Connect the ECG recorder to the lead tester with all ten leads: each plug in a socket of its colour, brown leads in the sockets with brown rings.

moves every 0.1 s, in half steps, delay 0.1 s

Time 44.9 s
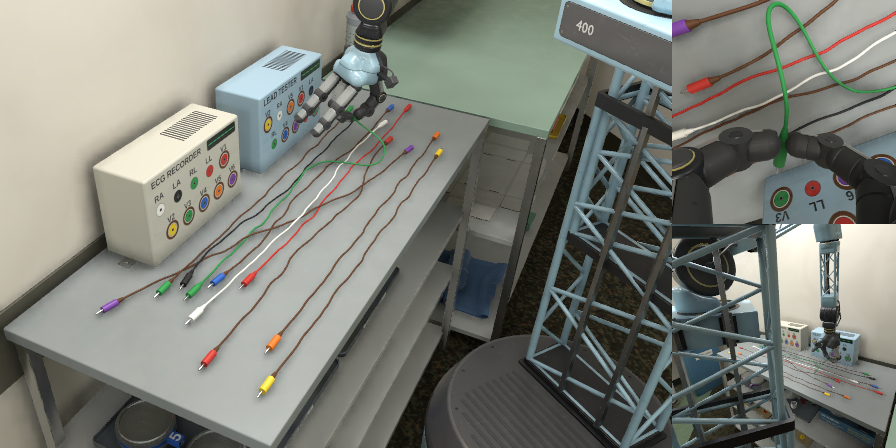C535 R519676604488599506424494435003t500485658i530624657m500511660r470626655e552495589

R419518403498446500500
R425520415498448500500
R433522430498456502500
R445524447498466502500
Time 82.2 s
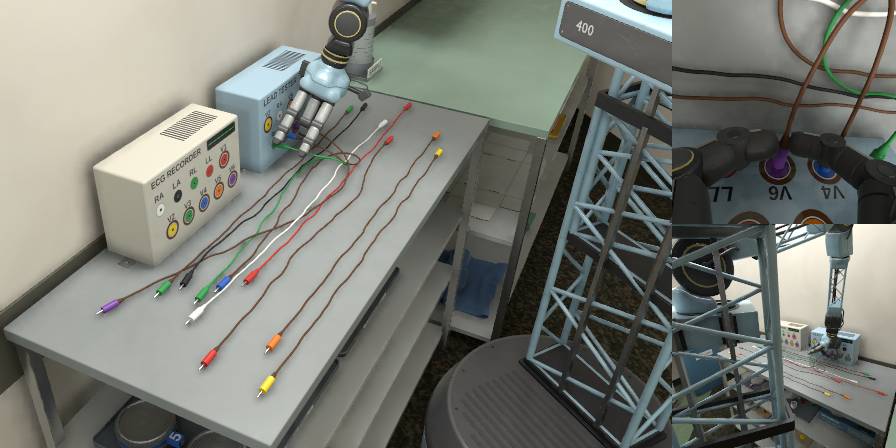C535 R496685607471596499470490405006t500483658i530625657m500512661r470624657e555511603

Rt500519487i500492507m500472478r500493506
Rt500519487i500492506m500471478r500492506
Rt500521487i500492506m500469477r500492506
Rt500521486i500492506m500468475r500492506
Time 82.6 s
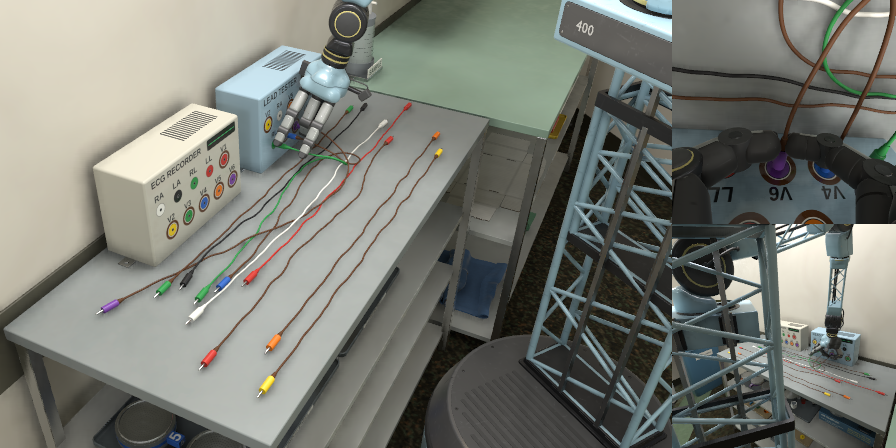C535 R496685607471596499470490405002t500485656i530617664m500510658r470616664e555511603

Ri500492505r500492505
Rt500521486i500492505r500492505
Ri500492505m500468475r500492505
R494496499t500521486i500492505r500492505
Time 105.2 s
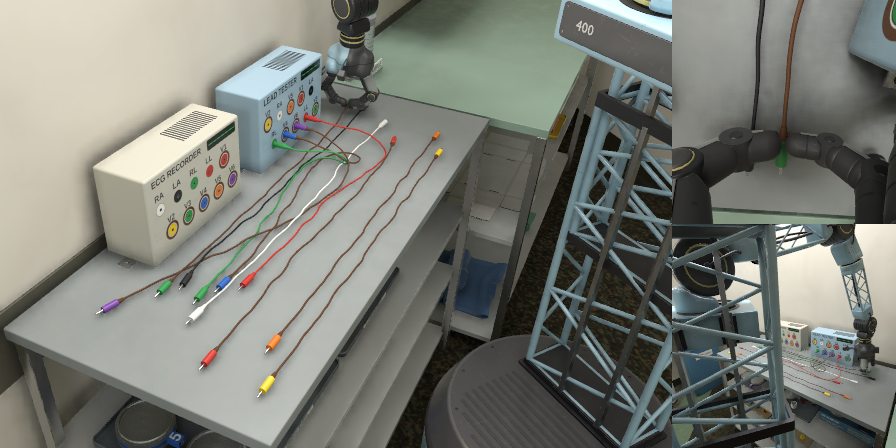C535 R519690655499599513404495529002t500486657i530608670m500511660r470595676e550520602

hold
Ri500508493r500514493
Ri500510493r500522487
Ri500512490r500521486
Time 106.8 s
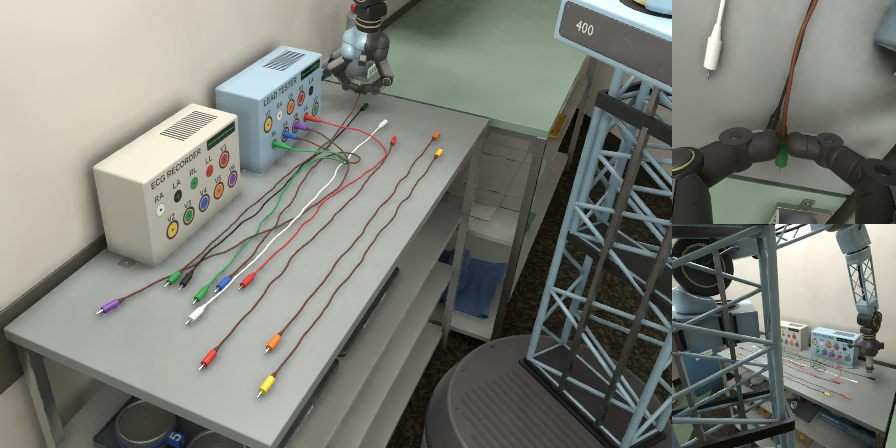C535 R529680658495599513401494511002t500486657i530626655m500511660r470626656e559510606

R564454494498442502500
R546466480498442502500
R520480465498442502500
R500490456498444502500
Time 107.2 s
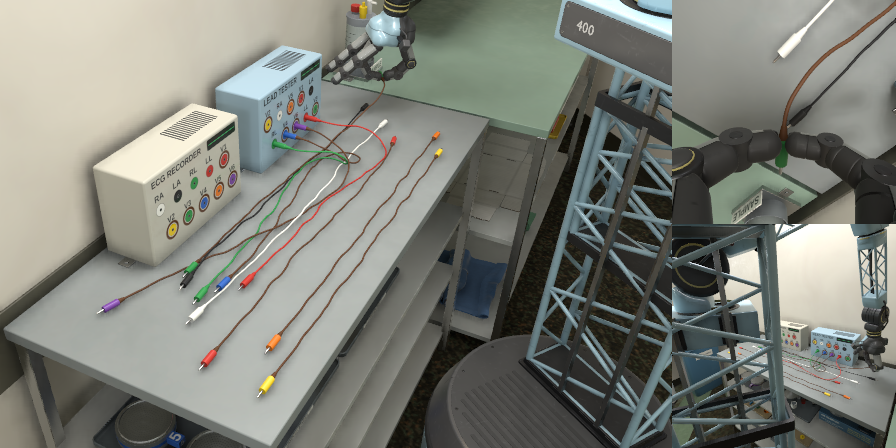C535 R540671654489599509406493465002t500486657i530626655m500511660r470626656e581497616

R481502444498444502500
R463512434498442502500
R449520430498442502500
R440526427498444502500
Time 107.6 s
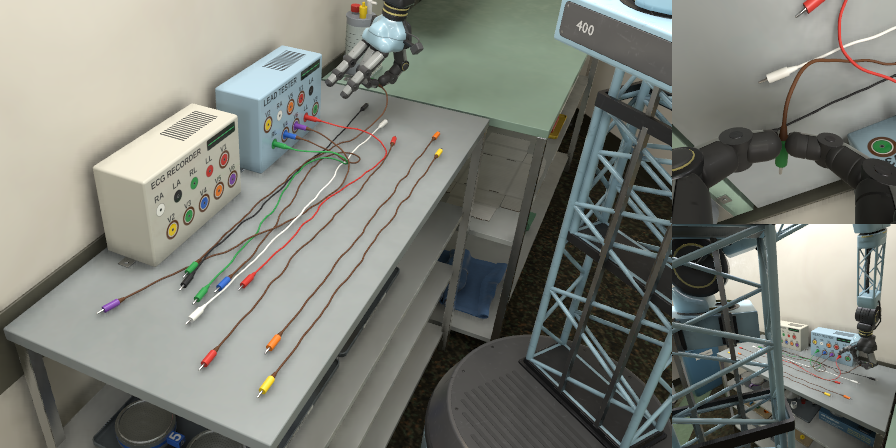C535 R535672643485599504425492435002t500486657i530626655m500511660r470626656e584498617

R435530430496446502500
R433534434496450502500
R439536449498458502500
R447536462500466500500
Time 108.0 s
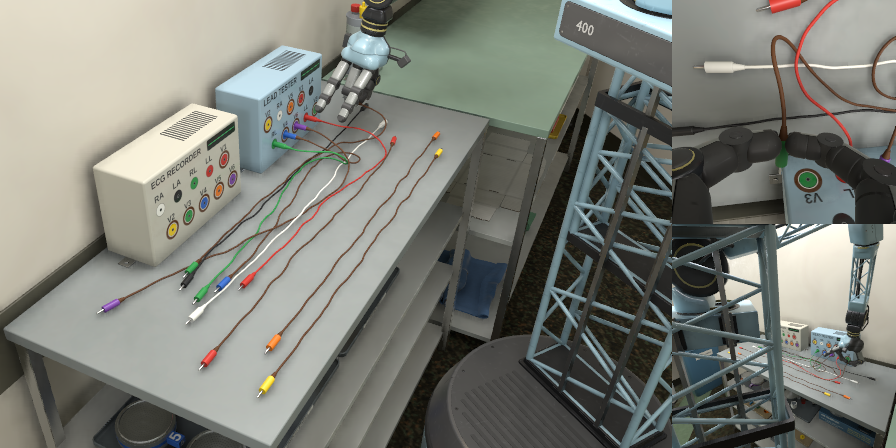C535 R522679630484599497454490412002t500486657i530626655m500511660r470626656e580505619

R461528479500478500500
R475522491500490500500
R490512497
R496504499
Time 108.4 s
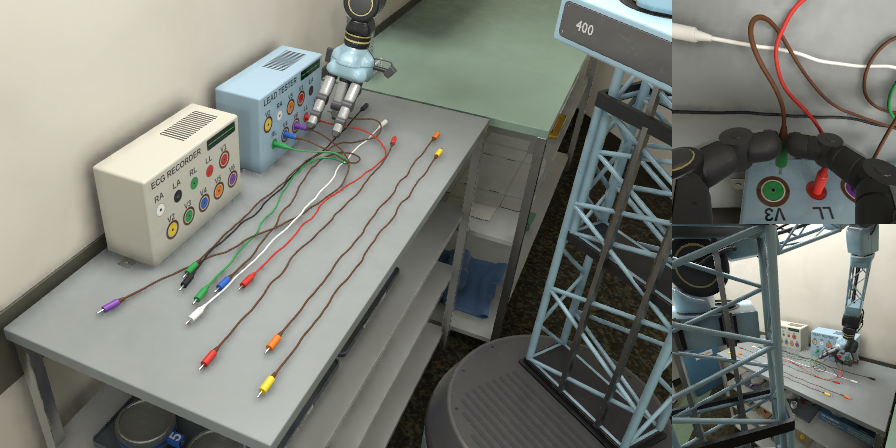C535 R515684626486599494467490406002t500486657i530626655m500511660r470626656e575512619

R498498500500500502500
R500498500
R498498502498500498500
R487498508495508491500e490510497
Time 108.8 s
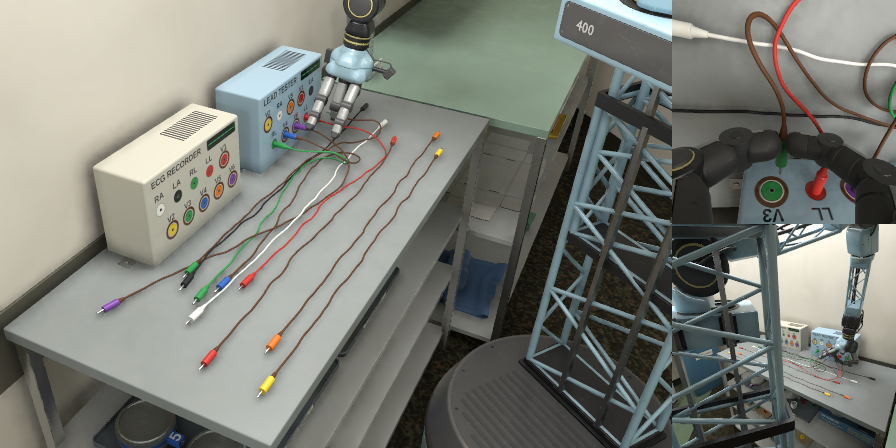C535 R515684626485599494467489406002t500486657i530626655m500511660r470626656e575513619

R474498517494514483500e477520493
R468498516494510487500e479522495
R473500513497504494500e490518499
R481500510502502504500
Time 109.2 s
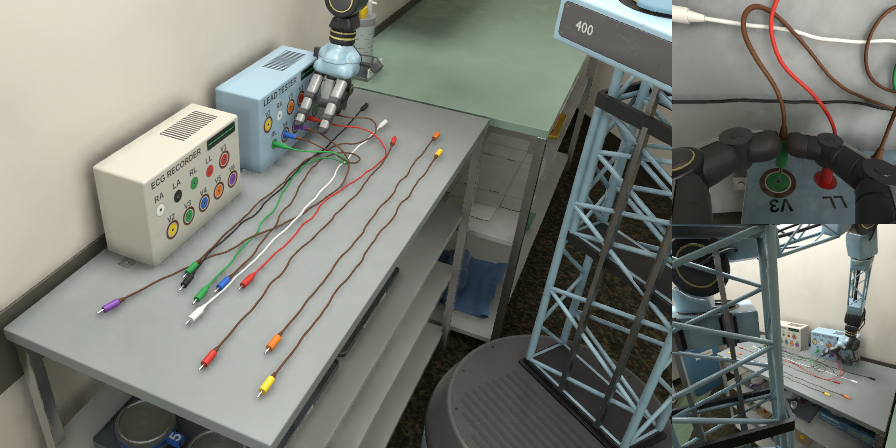C535 R509684629493599491460489409002t500486657i530626655m500511660r470626656e572517619

R483500506505502509500
R481498506506496513500
R481494508506492513500
R485492508503494510500r500503497
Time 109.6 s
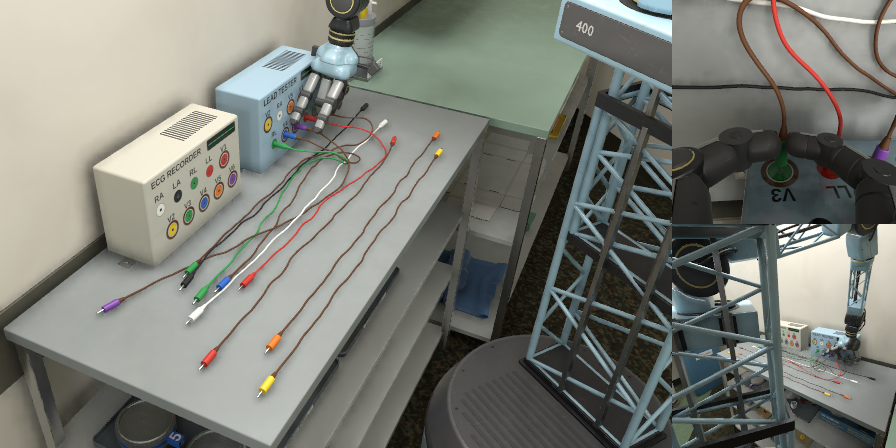C535 R506685630485599495463489408002t500485657i530626655m500511660r470626656e572517619

R488492503r500505495
hold
hold
R486490504502496504500r500501499
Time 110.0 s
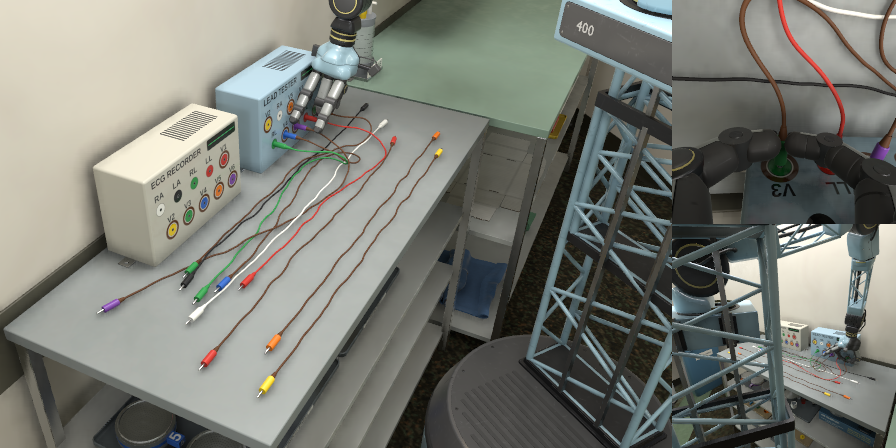C535 R506684630484598495464489407002t500485658i530626655m500511660r470630652e573517620

R481488506503494508500
R477488507503494508500
R475488507503496506500
Rr500495504
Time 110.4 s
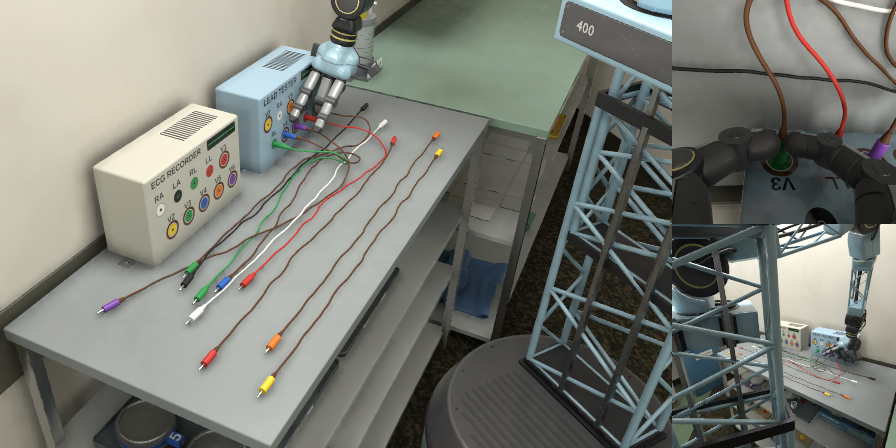C535 R505684631480598496467489406003t500485658i530626655m500511661r470630652e574517620

Rr500496504
Rr500495504
Rr500493506
Rt500518488m500472480r500496503
R486490504t500506496m500489494r500500501
R492490501t500499500m500499500
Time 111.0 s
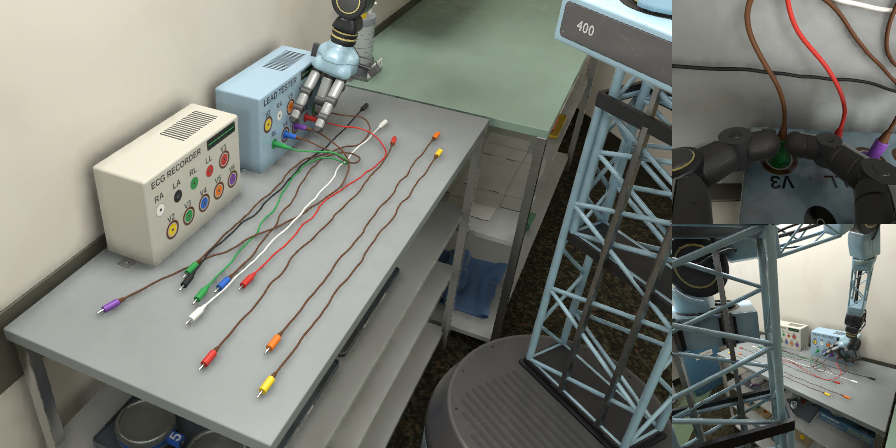C535 R505684631479598496468489406003t500484659i530626655m500510661r470625656e575516620

R496492499m500501500r500501499
R499494496r500503498
R501494496t500499499m500502499
R502492498t500497499m500503500
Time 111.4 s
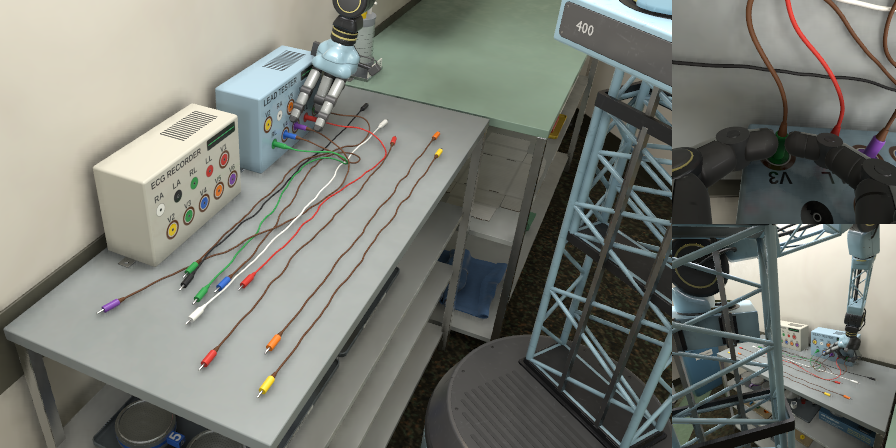C535 R505683631478598496468490406006t500482659i530626655m500511661r470625656e574515620

R505486495t500494499m500507500r500501500
R511482495t500495499i500499501r500499501
R521476491500508498500t500499499r500498502
R531476488500518498500
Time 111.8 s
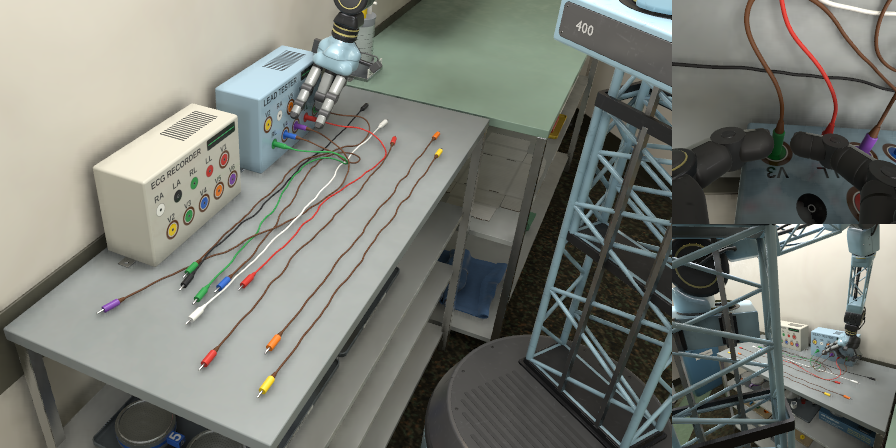C535 R506680630479598496468489406015t500478658i530626655m500517661r470627654e575513619

R538482481500530498500
R546494478500538498500t500501500
R557502473500546498500
R565504470499554496500m500500499
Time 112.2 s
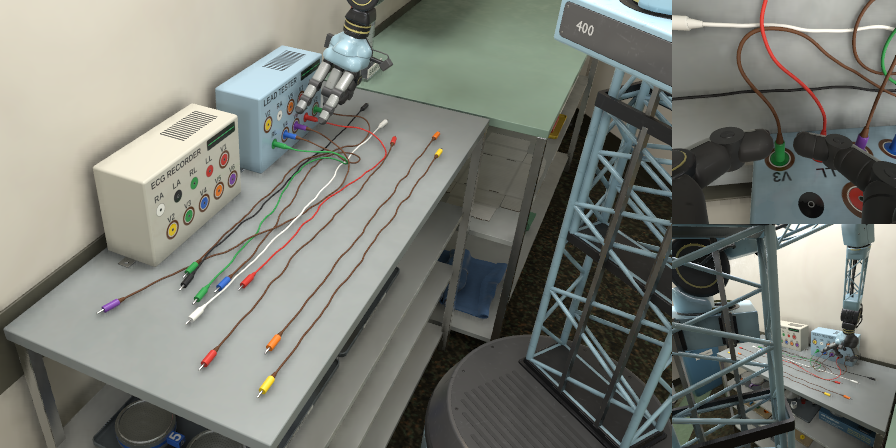C535 R514677626479598501447489416016t500479658i530625656m500518661r470624658e570503611

R572506467501558496500
R576508466501558496500
R580508464499556496500
R584506463499556494500
